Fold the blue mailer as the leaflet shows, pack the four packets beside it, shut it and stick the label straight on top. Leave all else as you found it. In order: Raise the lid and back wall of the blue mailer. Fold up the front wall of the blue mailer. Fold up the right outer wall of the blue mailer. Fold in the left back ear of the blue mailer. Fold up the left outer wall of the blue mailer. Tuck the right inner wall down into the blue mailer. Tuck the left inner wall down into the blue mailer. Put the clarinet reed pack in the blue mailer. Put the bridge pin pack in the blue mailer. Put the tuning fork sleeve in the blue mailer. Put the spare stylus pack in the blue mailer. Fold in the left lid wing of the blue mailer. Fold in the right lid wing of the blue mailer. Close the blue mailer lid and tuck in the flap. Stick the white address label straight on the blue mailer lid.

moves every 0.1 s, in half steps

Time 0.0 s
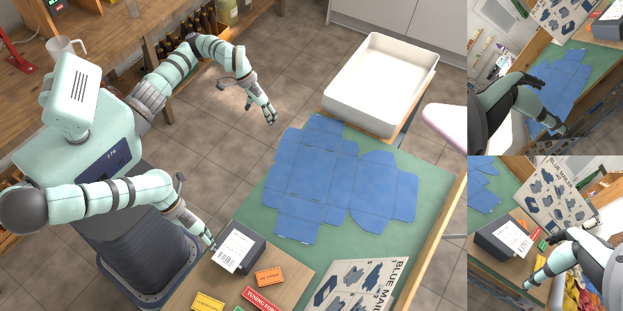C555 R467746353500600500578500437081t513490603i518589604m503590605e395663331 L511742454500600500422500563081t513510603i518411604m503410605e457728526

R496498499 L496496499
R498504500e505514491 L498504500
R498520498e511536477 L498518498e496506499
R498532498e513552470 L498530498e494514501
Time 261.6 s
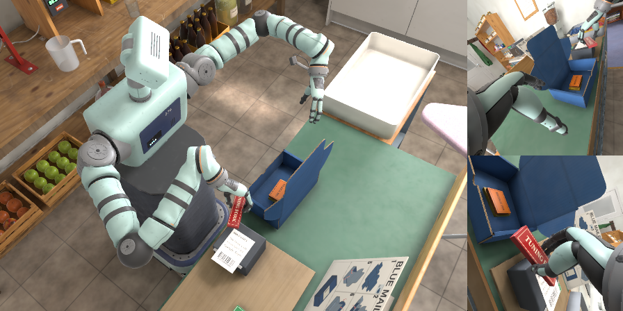C555 R494762384498597475596495473029t512516604i518557605m503558605e427737341 L551748461470593479475514596081t513510603i518411604m504411605e517726551

R568496575500526500500e603466570
R574496576502526500500e597468581
R574498576502526498500
R574498576502526498500
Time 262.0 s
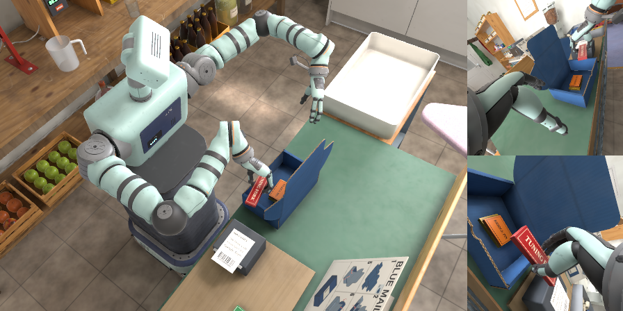C555 R511762401492597476589495454029t512516604i518557605m503558605e449729358 L551748462470593479475514596081t513510603i518411604m504411605e517725551

R572502572500524498500
R570524557501516496500e551524589
R563550538503508496500
R540576514
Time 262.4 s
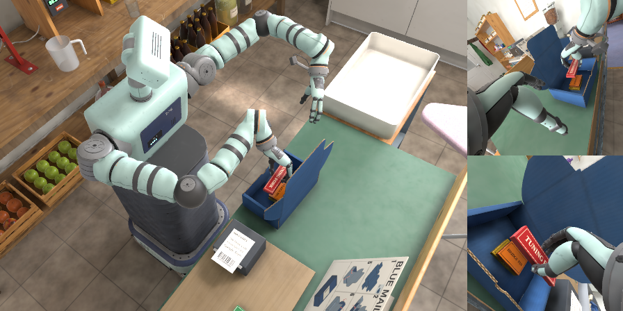C555 R526770412490597476583495444029t512516604i518557605m503558605e460731378 L551748462470593478475514596081t513510603i518411604m504411605e517726550

R516590498
R503578496
R498552498
R496524499
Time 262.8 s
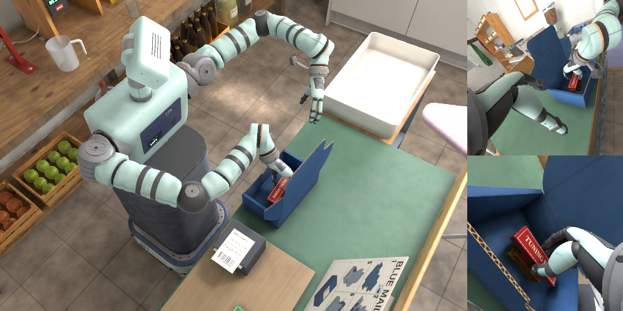C555 R528785412490597477583495445029t512516604i518557605m503558605e460741380 L551748461470593478475514596081t513510603i518411604m504411605e517725551

R496506501
hold
hold
Rt501516496i499490497m500494498
Rt500505499i500497499m500498499
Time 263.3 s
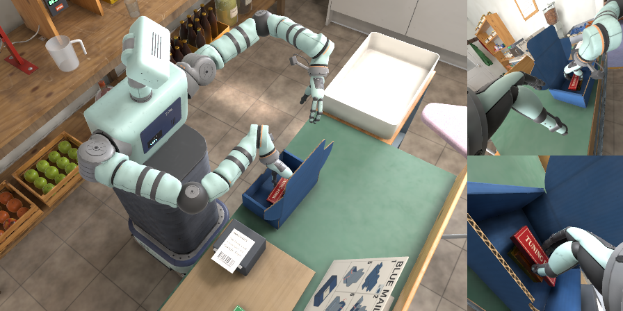C555 R528786412491597477583495445029t512516604i518557605m503558605e460742380 L551748462470593478475514596081t513510603i518411604m504411605e517725551

Rt500499500i500501500m500501500
Rt500499500
Rt500499500i500502500m500502500
Rt500498500i500502500m500503500
Rt500495500i500507500m500507500
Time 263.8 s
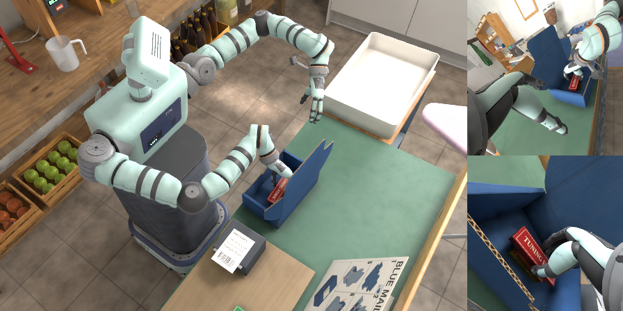C555 R528786412491597477583495445034t512514604i518560605m503560605e460742380 L551748462470593478475514596081t513510603i518411604m504411605e517725551

Rt501493500i500509500m500509500
Rt501496500
Rt501499500
Ri500502500
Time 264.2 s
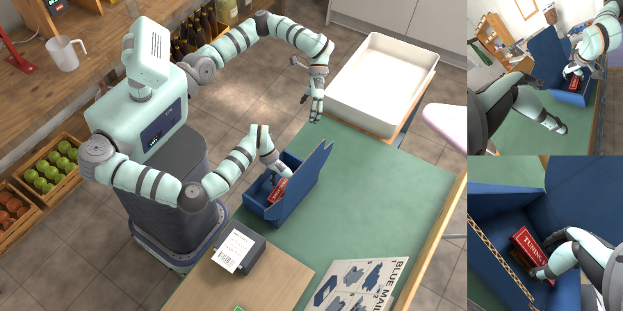C555 R528786412491597477583495445048t513509604i518569605m503569605e460742380 L551748462470593478475514596081t513510603i518411604m504411605e517725551

hold
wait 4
R498472500t500495500i500506500m500506500
R496446499t500494500i500507500m500507500
R494428501500502500500
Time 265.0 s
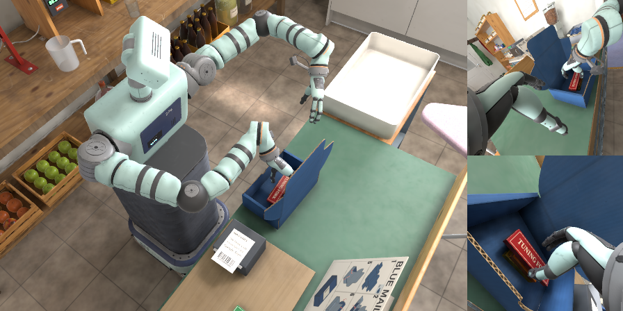C555 R528780412491597477583495445055t513506605i518574605m503574605e460739379 L551748462470593478475514596081t513510603i518411604m504411605e517725551

R488416502t500497500
R468418499
R447430488500498500500
R433458462500486500500
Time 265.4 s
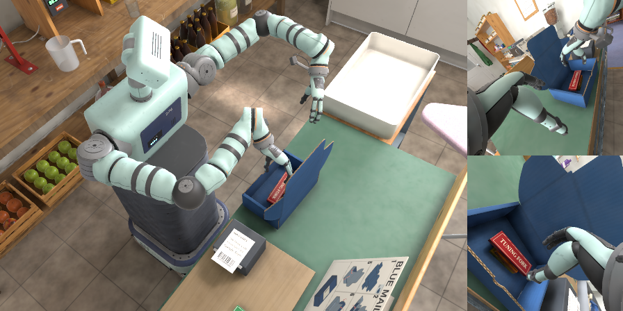C555 R522764411492597477583494445061t513503605i518576605m503576605e459728375 L551748462470593478475514596081t513510603i518411604m504411605e517725551

R425484436500474502500e444516405
R421496423500468502500e430538400
R421498423500468502500e419546405
R423498424500468502500e412550416
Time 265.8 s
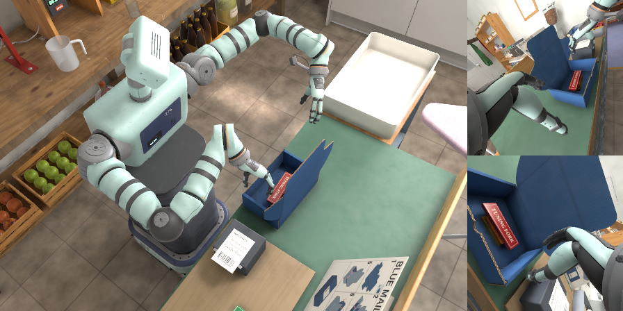C555 R505762396497597476594494465061t513503605i518576605m503576605e444734353 L551748461470593478475514596081t513510603i518411604m504411605e517726551

R422498426500468502500e400550424
R420498425500468502500e390548435
R426498424500468502500e387548447
R457500423500466502500e402550467
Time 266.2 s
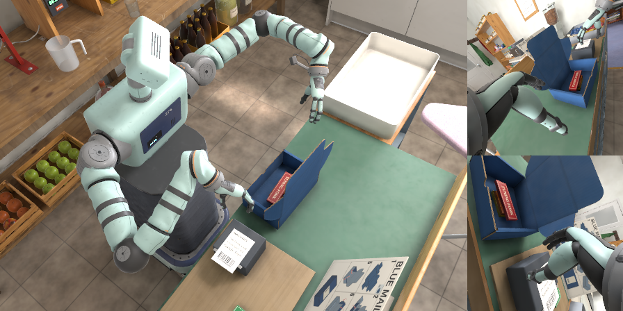C555 R490761379504597476599494490061t513503605i518576605m503576605e420744338 L551748462470593478475515596081t513510603i518411604m504411605e517726551

R487500423500466502500e425548485
R504498422498466502500e444542494
R510500423498466500500
R510500423498466500500
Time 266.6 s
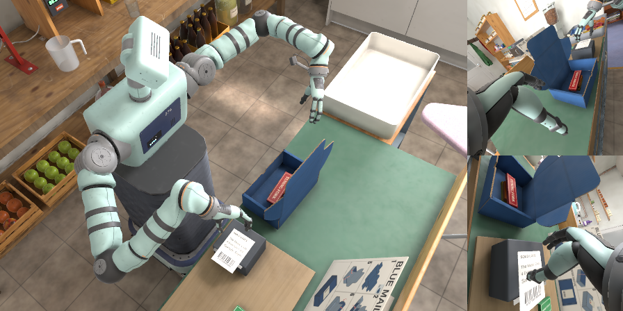C555 R490761362509597478598495517061t513503605i518576605m503576605e406753336 L551748462470593478475514596081t513510603i518411604m504411605e517726551

R510498423498466500500
R509496425500464500500
R509498427500464500500
R509498427498466498500
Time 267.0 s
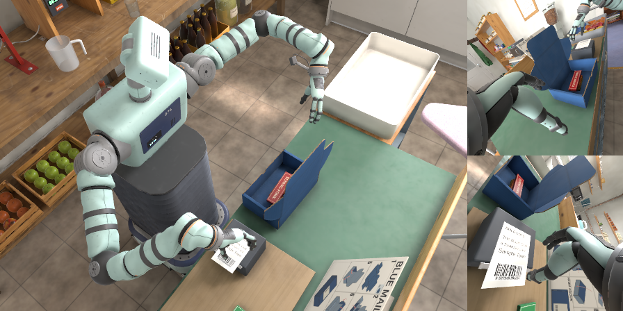C555 R493761346514597481590495543061t513503605i518576605m503576605e403755336 L551748461470593478475514596081t513510603i518411604m504411605e517725551

R509498425498466498500
R510496423498466500500e536492505
R509498425498466500500
R505510426496468499500
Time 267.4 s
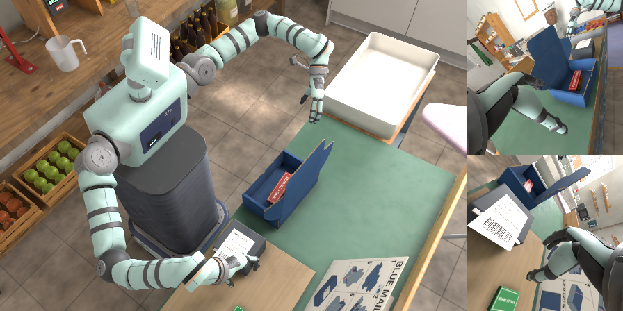C555 R495762328519597486576494565061t513503605i518576605m503576605e410753336 L551748461470593478475514596081t513510603i518411604m504411605e517726551

R497522425496474499500
R487542425498480500500
R480554430498486500500
R484536457
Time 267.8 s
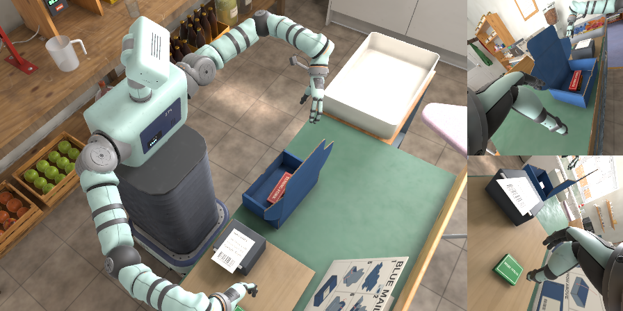C555 R494771312522597490564493577061t513503605i518576605m503576605e416751338 L551748461470593478475514596081t513510603i518411604m504411605e517725551

hold
R498498502
R497498504498500502500
R498498502
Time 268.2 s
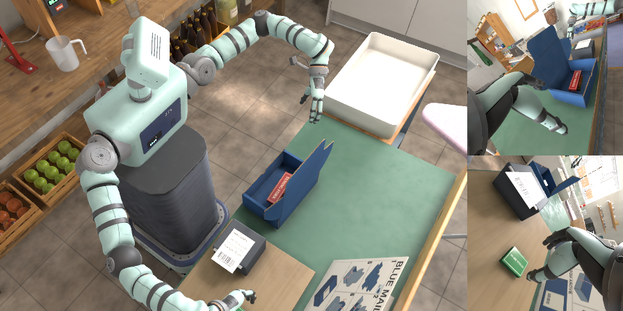C555 R493772311522597489563495577061t513503605i518576605m503576605e416751338 L551748461470593478475514596081t513510603i518411604m504411605e517725551

hold
R496502499
R494532499500494500500
R492562501500488500500
